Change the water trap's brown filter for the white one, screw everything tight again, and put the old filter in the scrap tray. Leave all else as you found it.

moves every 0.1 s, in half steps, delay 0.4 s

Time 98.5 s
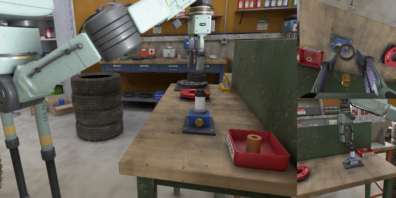C515 R535514417500600501479499598056e475493361

hold
R500500500
hold
hold
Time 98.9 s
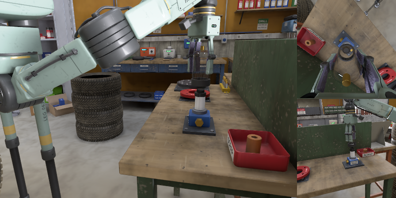C515 R535518412500600500448500585056e475496357

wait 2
R500512500e494496493
R500528500e491492488
R499546498e493506481
R499558498
R499562498
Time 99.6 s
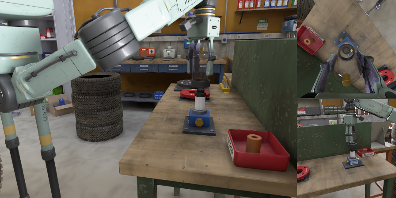C515 R535518412500600500447500585056e475495357

R500554500
R500542500
R500526500500502500500
R500514500500516500500
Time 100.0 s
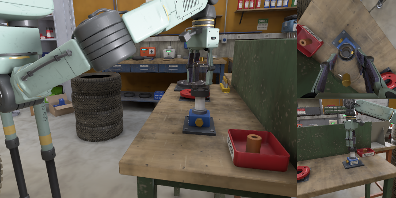C515 R535529411500600500447500585056e474499353

R500506500500532500500
R500504500500538500500
R500504500500540500500
R500504500500538500500
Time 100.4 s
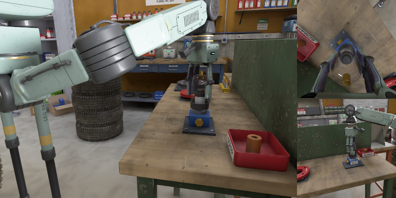C515 R535537411500600500449500586056e474502351

R498506501500538500500
R498506501500538500500
R498504501500536500500
R498504501500522500500
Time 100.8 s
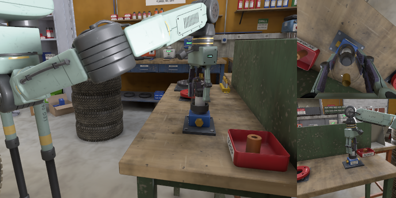C515 R536538411500600500475500597056e473502351

hold
R498504501501500502500
hold
hold
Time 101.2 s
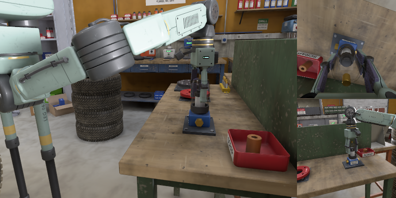C515 R536539412501600500502500600056e473501350

R498504501501544502500
R498504501501588502500
R498504501500606500500
R498504501500604500500
R498504501500608500500
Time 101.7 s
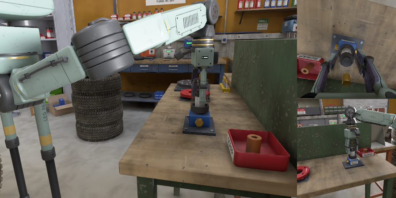C515 R536539412500600500507500600056e473500350

R498504501500606500500
R498504499500606500500
R498504499500606500500
R498504501500608500500
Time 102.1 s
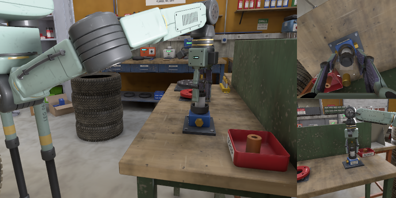C515 R536539412500600500575500567056e471496351

R498504501500606500500e498496499
R498504501500606500500
R498504501500608500500e495496497
R498504501500606500500e501508496
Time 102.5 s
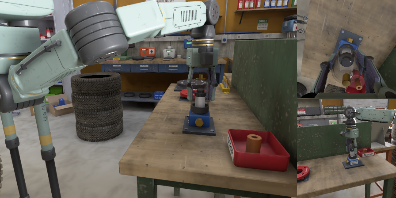C515 R536539412500600500600500493056e470492352

R498504501500604500500
R498504501500604500500e499502498
R498504501500606500500e501506498
R498504501500608500500
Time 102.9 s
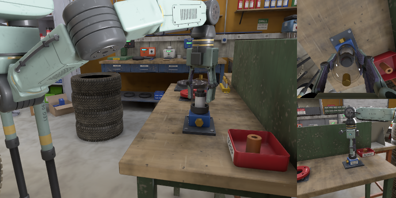C515 R536539412500600500564500423056e470492352

R498504501500606500500e501504498
R498504501500606500500
R498504501500606500500e500500500
R498504501500606500500e504510499
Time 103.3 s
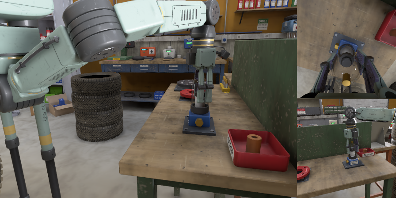C515 R536539412500600500491500400056e469491351

R499502502500606500500
R499502502500606500500e499494502
R499502502500606500500e504506499
R499502502500606500500
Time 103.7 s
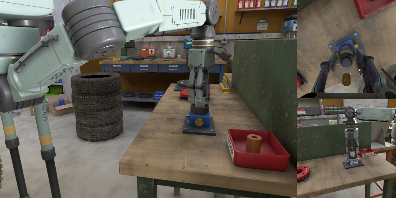C515 R536539411500600500423500436056e470492351

R499502502500600500512
R499500502500560500500
R500500500500512500500
R499500498500456500500
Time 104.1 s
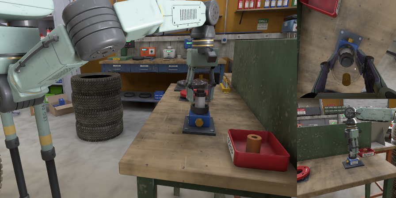C515 R536539411500600500401500510056e469491352

R499500498500412500500
R500500500500390500500
R500500500500386500500
R500500500500388500500e511530495
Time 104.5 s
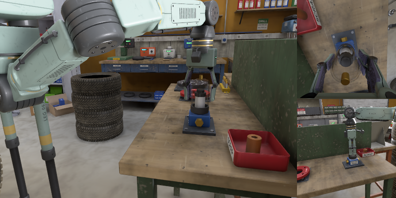C515 R536539412500600500408500540068e469490352

R501500502500390500500
R502502499500390500500
R500502500500390500500
R500500500500390500500
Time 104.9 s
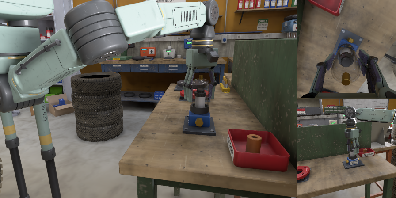C515 R535539412500600500408500461068e471496351

R500500500500388500500
R500500500500390500500
R500500500500386500500e501496502
R500500500498388501500
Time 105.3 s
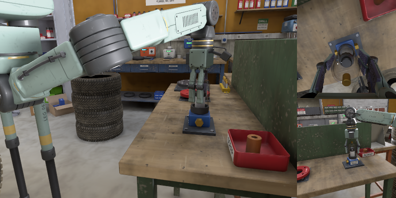C515 R535539412500600500465500406068e473500350

R500500500500390500500
R501502502500390500500e500500500
R500500500500388500500e499490502
R498498501500390500500
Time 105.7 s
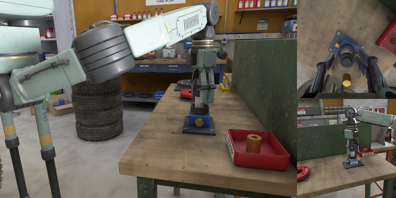C515 R536539412500600500547500412068e473501350

R500500500500390500500
R500502500500388500500e498494501
R500500500500398500483
R500498500500438500500
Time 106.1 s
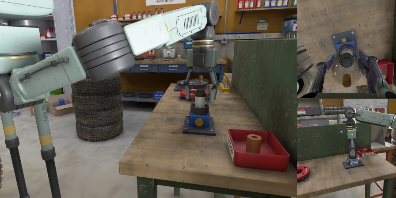C515 R535539412500600500597500475068e473501350

R500500500500488500500
R500502500500544500500
R500500500500588500500
R500500500500606500500
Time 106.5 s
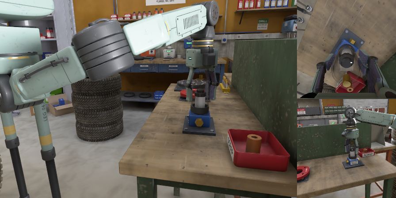C515 R535539412500600500588500548067e473502350

R500500500500612500500
R500500500500612500494
R500500500500612500500
R498500499500612500500
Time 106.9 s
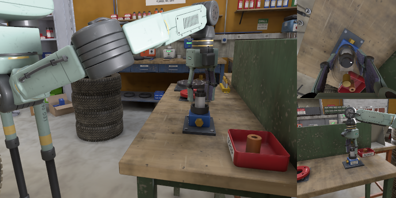C515 R536539412500600500600500510056e472499350

R498500501500612500500e486468504
R498500501500612500500e495484503
R498500501500612500500e500498500
R498500501500612500500
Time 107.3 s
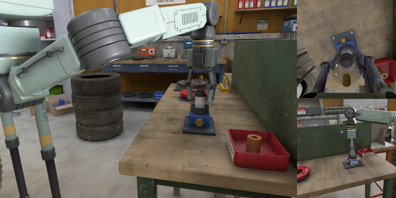C515 R536539412500600500574500433056e471494351

R498500501501610502500e502502501
R498500501501612502500e502506499
R496500501500612500500e500498500
R497500503500612500500e502504499
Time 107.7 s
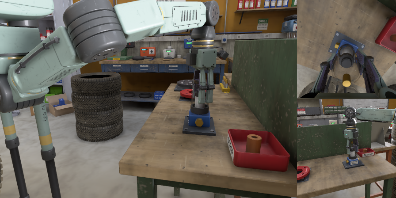C515 R536540412500600500501500400056e469491351

R497500503500610500500
R499500502500612500500e502508499
R499500502502612499500
R499500502502610499500e496492501
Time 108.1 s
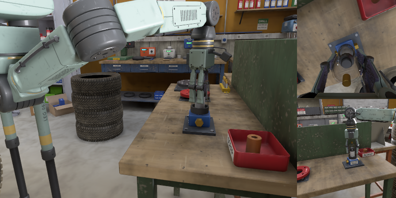C515 R536540411500600500427500432056e470492351

R499500502500604500512
R499500502500564500500
R501500502500524500500
hold
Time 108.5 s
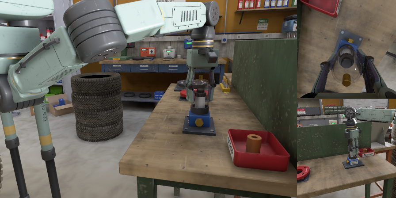C515 R536540411500600500400500509056e469491352

hold
hold
R500500500500454500500
R500500500500408500500
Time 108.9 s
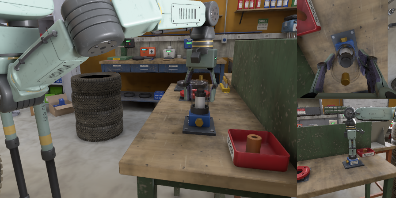C515 R536540412500600500412500547068e469489352

R500500500500390500500
R500500500500390500500
R500500500500390500500
R500500500500388500500
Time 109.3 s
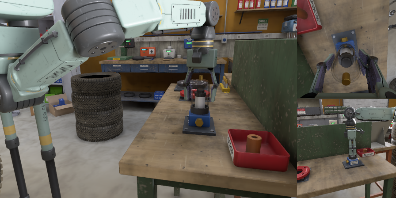C515 R536540412500600500403500525068e470491352

R500500500500392500500
R500500500500392500500
R500502500500392500500
R498502501500392500500e510526497
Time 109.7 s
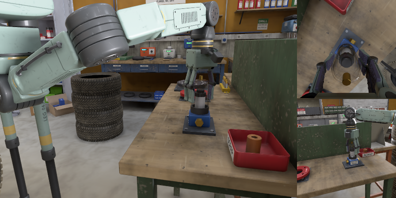C515 R536540412500600500416500446068e471496351

R500500500500390500500
R500500500500390500500e502504501
R500500500500390500500e499490502
R500500500500388500500
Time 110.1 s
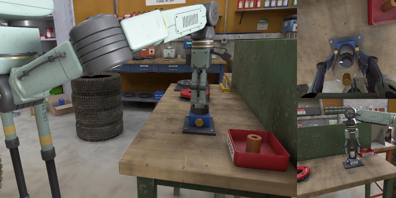C515 R536540412500600500481500402068e473501350

R500500500500390500500
R500500500500392500500e500500500
R500500500500390500500e499490502
R500498500500392500500
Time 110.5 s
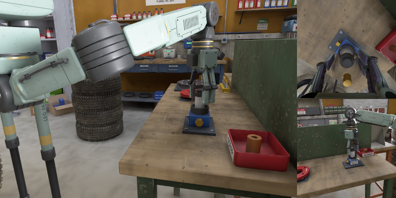C515 R535540412500600500560500420068e473501350

R500500500500388500500
R500502500500396500500e498492501
R500500500498436501500
hold
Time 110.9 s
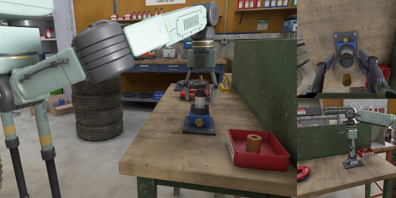C515 R536540412500600500599500488068e473502350

R500500500500498500500
R500500500502500499481
hold
hold
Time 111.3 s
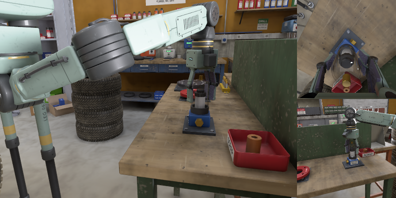C515 R535540412500600500589500546068e473501351

hold
hold
hold
R500502500498500501492
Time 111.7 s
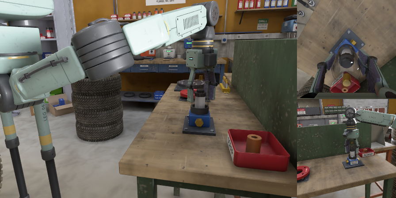C515 R535540412500600500588500547060e473501350

hold
R500502500500508500500
R500502500500542500500
R500502500500580500500
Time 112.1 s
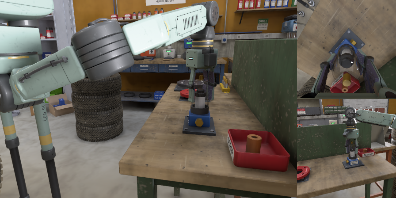C515 R535540412500600500588500547056e473501350

R500502500500596500500
R500502500500600500500
R500502500500598500500
R500502500500600500500
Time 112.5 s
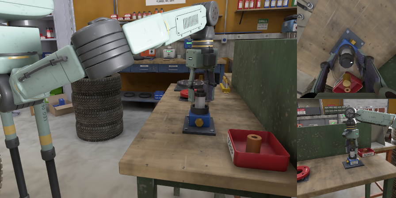C515 R536540412500600500596500527056e473499350

R499502498500602500500
R498502499500600500500e488472503
R498502501500600500500e494486502
R498502501500600500500e500500500
